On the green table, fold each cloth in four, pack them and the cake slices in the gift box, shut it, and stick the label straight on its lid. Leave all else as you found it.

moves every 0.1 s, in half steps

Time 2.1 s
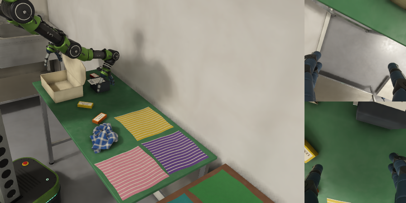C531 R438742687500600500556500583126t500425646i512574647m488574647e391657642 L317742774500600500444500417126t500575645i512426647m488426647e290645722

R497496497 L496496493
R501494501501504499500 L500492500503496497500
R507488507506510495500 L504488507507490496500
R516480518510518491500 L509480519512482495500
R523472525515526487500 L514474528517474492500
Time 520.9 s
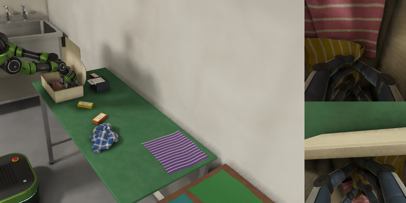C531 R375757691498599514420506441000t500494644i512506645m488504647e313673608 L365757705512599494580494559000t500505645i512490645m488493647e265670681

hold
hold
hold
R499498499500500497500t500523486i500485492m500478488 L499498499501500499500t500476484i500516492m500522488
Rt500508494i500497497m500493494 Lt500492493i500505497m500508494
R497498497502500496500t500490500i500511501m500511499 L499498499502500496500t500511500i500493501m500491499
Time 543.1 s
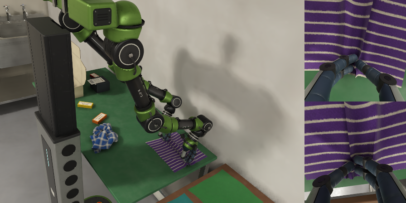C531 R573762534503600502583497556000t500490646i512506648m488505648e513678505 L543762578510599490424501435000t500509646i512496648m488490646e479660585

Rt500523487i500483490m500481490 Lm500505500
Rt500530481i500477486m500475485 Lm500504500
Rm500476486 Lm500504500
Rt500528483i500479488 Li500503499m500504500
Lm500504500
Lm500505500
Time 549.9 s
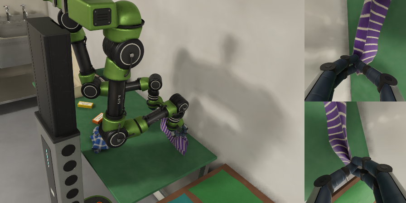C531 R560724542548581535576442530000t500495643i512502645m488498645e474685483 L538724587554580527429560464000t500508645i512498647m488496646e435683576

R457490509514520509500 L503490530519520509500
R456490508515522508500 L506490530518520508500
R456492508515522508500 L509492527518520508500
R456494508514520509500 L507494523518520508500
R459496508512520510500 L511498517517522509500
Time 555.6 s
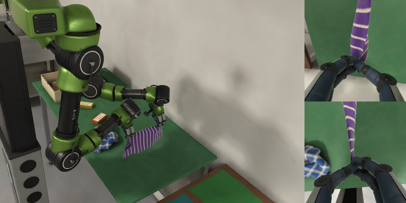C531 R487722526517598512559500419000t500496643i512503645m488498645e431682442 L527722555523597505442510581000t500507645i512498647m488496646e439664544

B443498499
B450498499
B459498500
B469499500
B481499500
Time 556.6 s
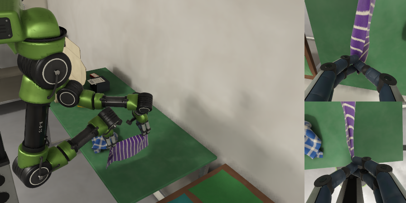C531 R470722505517598512559499419000t500496643i512503645m488498645e413682420 L510723535523597504442510581000t500507645i512498647m488496646e422664522

R499498484 B499454501
B498448501
L500500497501500501500 B498444500
B499442501
B499443501
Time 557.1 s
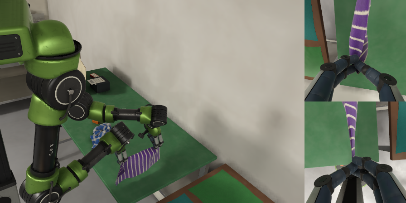C531 R486722480517598513559500419000t500496643i512503645m488498645e430682396 L526722510522597505441509581000t500507645i512498647m488496646e438664498

B499446501
B499451501
B499457501
B499465500
B499475500
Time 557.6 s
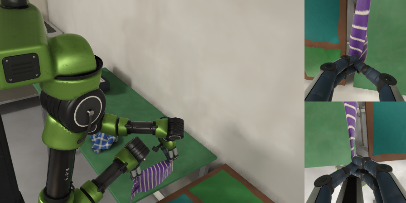C531 R501722460517598513559500419000t500496643i512503645m488498645e445682376 L541722489522597505441509580000t500507645i512498647m488496646e453664478

B500487500
hold
hold
hold
hold
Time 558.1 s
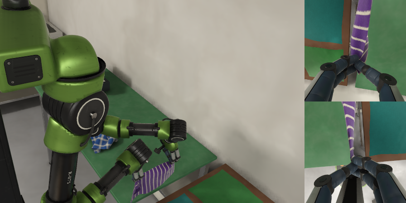C531 R502722458517598512559500419000t500496643i512503645m488498645e447682373 L543722488522597505441509580000t500507645i512498647m488496646e454664475

hold
hold
hold
hold
hold
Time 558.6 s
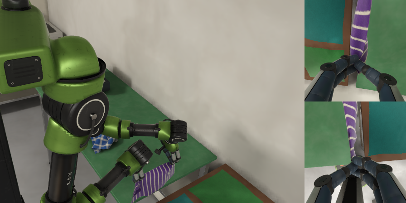C531 R503722457517598513559500419000t500496643i512503645m488498645e446682373 L543722487522597505441509580000t500507645i512498647m488496646e455664475

hold
hold
hold
hold
hold
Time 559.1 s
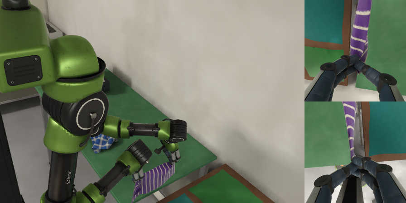C531 R503722458517598512559500419000t500496643i512503645m488498645e446682373 L543722487522597505441509580000t500507645i512498647m488496646e455664475

hold
hold
hold
hold
hold
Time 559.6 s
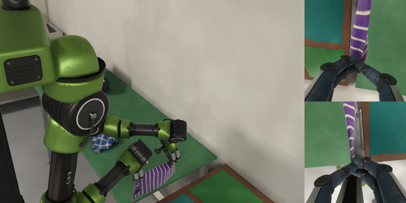C531 R503722458517598512559500419000t500496643i512503645m488498645e446682373 L543722487522597505441509580000t500507645i512498647m488496646e455664475

hold
hold
hold
hold
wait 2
R502502496 L502500496499500499500
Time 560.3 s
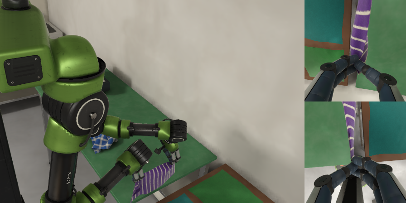C531 R503722458517598512559500419000t500496643i512503645m488498645e446682373 L543722487522597505441509580000t500507645i512498647m488496646e455664475

R507506493499500501500 L506504492
R510514491 L510514491497500497500
R512524492497500503500 L512524489496500496500
R509532492496500501500 L506532492493500495500
R504536496496500501500 L503536494493500495500
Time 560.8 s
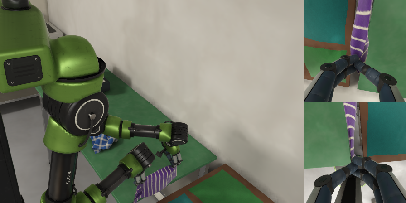C531 R505726456516598511559500419000t500496643i512503645m488498645e446682375 L545726485524597503441512580000t500507645i512498647m488496646e456663475

R500538497494500500500 L499538499493500495500
R499538499 L497538500493500495500
R497538500496500498500 L497538500493500495500
R497538500496500498500 L497538500493502498500
R497538500494500500500 L497538500493502498500
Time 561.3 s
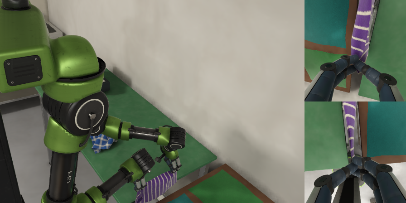C531 R505734455516598508559497419000t500496643i512503645m488498645e447682375 L546734485526597498442517579000t500507645i512498647m488496646e456663476

R497538500494500500500 L497538500494500497500
R497538503494500497500 L496538501492500494500
R496538504494500497500 L494538505489500494500
R490536509493500495500 L490534512486502494500
R485532513493500495500 L485532516485502492500
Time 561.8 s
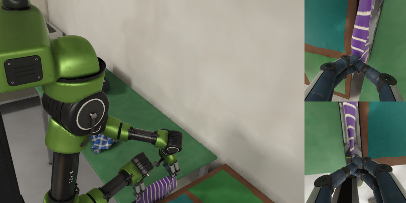C531 R505743456517598503559492420000t500496643i512503645m488498645e449683375 L545743486529595491443524578000t500507645i512498647m488496646e455664478

R481528520492500494500 L482528522486500491500
R479524525492500494500 L479524525486500491500
R477518529492500494500 L477520529486500491500
R476516530495500494500 L476516530489500491500
R476514530495500494500 L475514531490500492500
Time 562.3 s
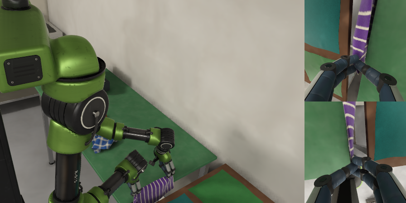C531 R501748461521598497559485420000t500496643i512503645m488498645e453683376 L542748491535592482445536575000t500507645i512499647m488496646e448669482

R476514530496500496500 L475514531490500492500
R475512531494500497500 L475512531490500492500
R475512531494500497500 L476512530490500492500
R473512530496500496500 L475512531492500494500
R475510531496500496500 L475512531492500494500
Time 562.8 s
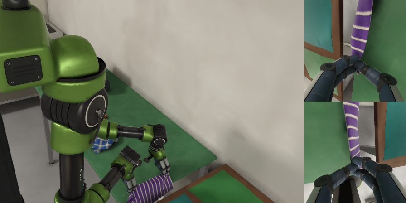C531 R497751467524597493558480421000t500496643i512503645m488498645e457684379 L537751497539589476447543573000t500507645i512499647m488496646e441673485

R476510530 L475512531495500494500
R476510530497500497500 L475510531495500494500
R476510530497500497500 L476508530495500494500
R475508531499500496500 L475510531493500495500
R475508531499500496500 L476508530493500495500
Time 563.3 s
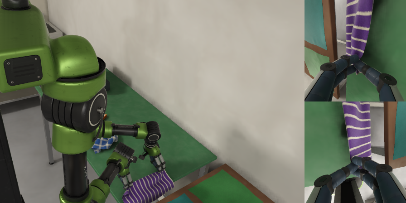C531 R492753474527596491557477422000t500496643i512503645m488498645e460685384 L532753504543586471449549571000t500507645i512499647m488496646e436675488

R475508531497500497500 L475510531493500495500
R475510531497500497500 L475510531493500495500
R475510531 L475508531
R475508531 L475508531496500496500
R475508529499500499500 L476508530
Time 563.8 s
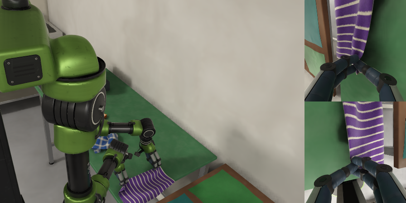C531 R487756481529595490557474422000t500496643i512503645m488498645e462685390 L527756511545583468450553568000t500507645i512499647m488496646e431677490

R476508530 L476508530497500497500
R475508529 L476508530497500497500
R476508530 L475508531
R476508530 L475508531497500497500
R476508530499500499500 L476508530
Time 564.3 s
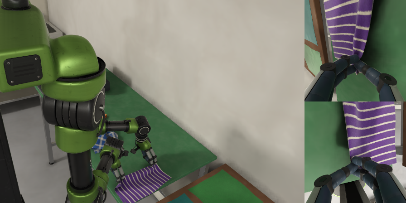C531 R482758487530595489557473422000t500496643i512503645m488498645e463685396 L522758517547582466451556567000t500507645i512499647m488496646e428678492

R476508530 L476508530497500497500
R479506525 L479506525
R484504520 L482504519
L490502509
hold
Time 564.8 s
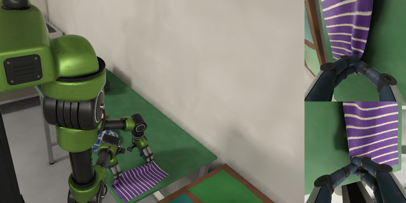C531 R478759493530595488557472422000t500496643i512503645m488498645e463684401 L518759522548581465452557566000t500507645i512499647m488496646e426679494

hold
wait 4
L500498497
hold
hold
hold
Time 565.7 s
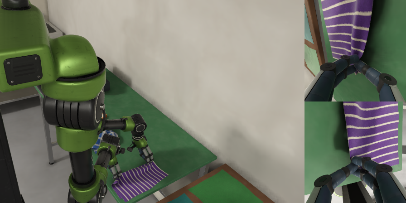C531 R478759493530595488557472422000t500496643i512503645m488498645e463684401 L518759522547581465452557566000t500507645i512498647m488496646e426679494

Rt500522486m500483490 Li500511495
Rt500514492i500490494m500492494 Lt500493496i500504497m500503498
Rt500496499i500506499m500510500 Lt500506499i500490499m500491500
R499498499t500482502i500517501m500522501 Lt500515500i500486499m500484501
Rt500479503i500520502m500520502 Lt500516501i500480500m500483501
Rt500482503i500517502m500516502 Li500485501
Rt500493501i500507501 Li500491501m500495500
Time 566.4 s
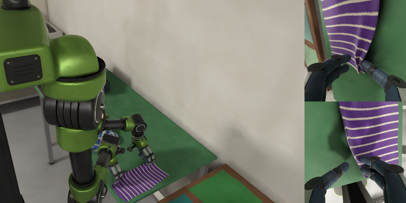C531 R478759493530595488557472422025t500478645i512521647m488518646e463684401 L518759522548581465452557566025t500522646i512481646m488480647e426679494

Rt500499500 Lt500501500
Rt500501500 Li500499500
L499496499
R499498499
hold
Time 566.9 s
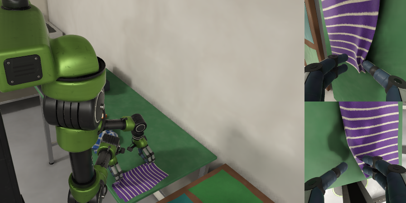C531 R478759493530595488557472422029t500477645i512522647m488522647e463684401 L518759522548581465452557566028t500523646i512478646m488478646e426679494

R499496499 L499496499499500501500
hold
hold
hold
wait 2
R496496501 L496496501
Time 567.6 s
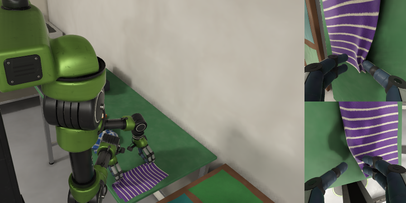C531 R478759493530595488557472422029t500477645i512522647m488522647e463684401 L518759522547581464452557566028t500523646i512478646m488478646e426679494

R493494507 L493494507
R488486514 L488488511
R485482516 L487482515
R485476516 L485474516
R488474514 L487472515
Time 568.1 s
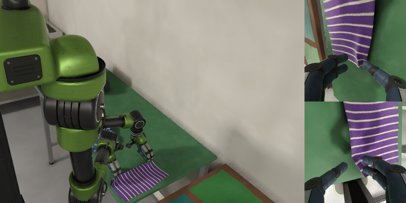C531 R476756496530595488557472422029t500477645i512522647m488522647e463684403 L516756525547581464452557566028t500523646i512478646m488478646e425679494

R491476511 L490474509
R493480507 L493480507
hold
R497492500
L499496499
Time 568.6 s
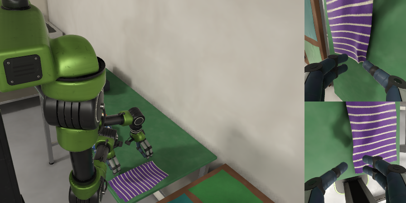C531 R475752497530595488557472422029t500477645i512522647m488522647e463684404 L515753527547581464452557566028t500523646i512478646m488478646e423680494

hold
hold
hold
R500486497t500492500i500508500m500509500 L491486508t500508500i500492500m500491500
R501472499t500490500i500510500m500510500 L482470522t500510500i500490500m500490500
R504448499m500509500 L470446538
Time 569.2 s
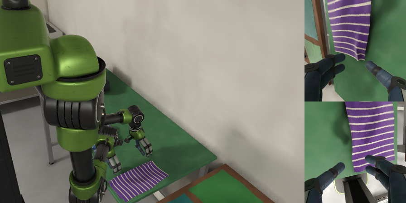C531 R475750497530595488557472422040t500471645i512528647m488528647e463684404 L514750528547581464452557566040t500529646i512472647m488472647e422680494

R507434496500498497500 L464432547
R515436487502488493500 L470440535501504499500
R528450474505476485500 L485458519503510497500
R546464455505466479500 L498474507503514497500
R562472443507462475500 L504482502506516497500
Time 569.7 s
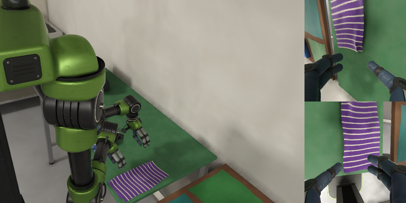C531 R481738493539592496565469430049t500467645i512532647m488532647e462685398 L509740535546581463456557569048t500533646i512468646m488468647e420680495

R569476439507460475500 L506484500506516497500
R569478442507458475500 L503484500506516497500
R560478453505458473500 L496482501506516497500
R551480464505460473500 L489482502506516497500
R548480472504460472500 L480482505504516499500
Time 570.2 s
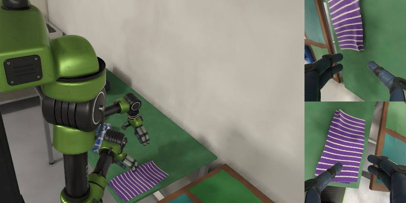C531 R495734483554583515576459450049t500467645i512532647m488532647e460685383 L509736535543581461466555576048t500533646i512468646m488468647e420680495

R546480477504460472500 L476480506504516499500
R548480478504460472500 L473480509504516499500
R549482480504460472500 L471480507506516497500
R548484481504460472500 L473480503506518497500
R546486482504460472500 L474480502506518497500
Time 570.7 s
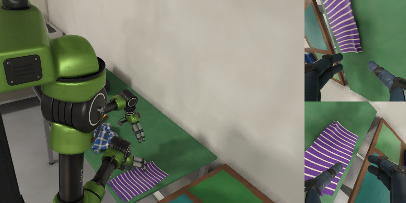C531 R505730480562570535578445472049t500467645i512532647m488532647e457683374 L503732537539582459476552582048t500533646i512468646m488468647e417681494

R543488482504460472500 L479482500504516499500
R543492482503460473500 L482484501504516499500
R545494484501460472500 L483484499504516499500
R545494484501460472500 L482484498506516497500
R543494485501460472500 L483484496506516497500
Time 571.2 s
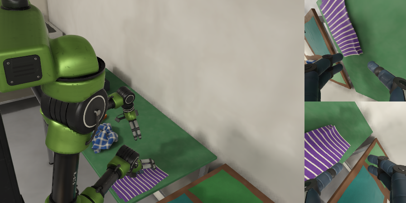C531 R515728477561557555571430493049t500467645i512532647m488532647e451682370 L500729537535583458487549586048t500533646i512468646m488468647e414682493

R540494485501460472500 L483484496506516497500
R539494486500460470500 L485486495507516499500
R536494486500460470500 L486486494507516499500
R536494486498462472500 L488488492507516499500
R533494486498462472500 L488490492506516497500
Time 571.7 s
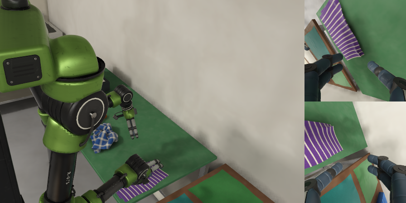C531 R524727475553545572554417512049t500467645i512532647m488532647e446682372 L497726536531585458498545589048t500533646i512468646m488468647e412683492

R532492487498462472500 L488492490504516499500
R530492486497460470500 L488490490506516500500
R529492487496460471500 L488490490507516499500
R526494487496462471500 L489492491507516499500
R525494488496462471500 L489492491506516497500
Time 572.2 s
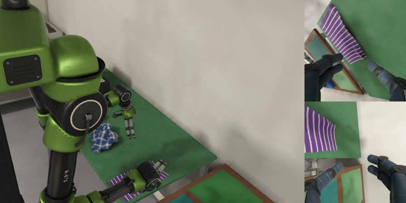C531 R530725472539537584530408526049t500467645i512532647m488532647e445682377 L494725535527587458509541591048t500533646i512468646m488468647e410683490

R519494491497462470500 L489492491507516499500
R513494494497462470500 L488494490507516499500
R506494495494462470500 L489494491507516499500
R504494496493462471500 L491494490507516499500
R503494497491462470500 L491494490507516499500
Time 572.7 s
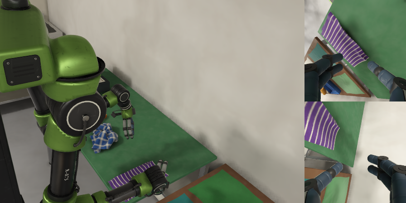C531 R532724472521534592501406534049t500467645i512532647m488532647e447683381 L492724533523589460520536591048t500533646i512468646m488468647e408684488

R503494497493462471500 L492494488507516499500
R501494499491462470500 L494494487507516499500
R501494499493462471500 L495494486507516499500
R501494499491462470500 L496494487507516499500
R501496499493462471500 L498496486507514499500
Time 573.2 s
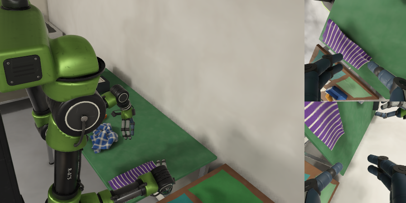C531 R532723472502536593471411535049t500467645i512532647m488532647e450684384 L491723530519591462531531590048t500533646i512468646m488468647e407684487

R500496500490462471500 L498498486507514499500
R500496500490464471500 L496498484507516499500
R499498501489464470500 L498498486507516499500
R497498503487464471500 L499498484507516499500
R497498506487462471500 L501498483509514498500
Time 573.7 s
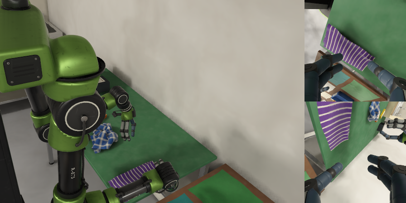C531 R532723472486545588444423531049t500467645i512532647m488532647e454684386 L491723527515593465541526587048t500533646i512468646m488468647e405684485

R497496506487462471500 L501500483510514499500
R495498507487462471500 L502500482510514499500
R495496507487464471500 L502498482508516500500
R494496508487464471500 L502498482507516499500
R493496507487464471500 L502498482507514499500
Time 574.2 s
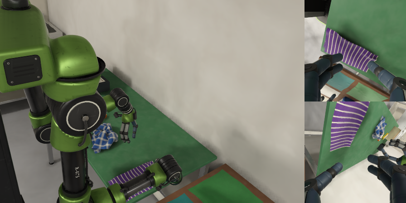C531 R531723473474557578423440519049t500467645i512532647m488532647e458685388 L492723524512595470551520584048t500533646i512468646m488468647e404684483

R491496508487464471500 L502500482507514499500
R490496509486464472500 L504500480509514498500
R487498509484464471500 L502500479510514499500
R484498509484464471500 L504500478510514499500
R483498508484464471500 L504500478510514499500
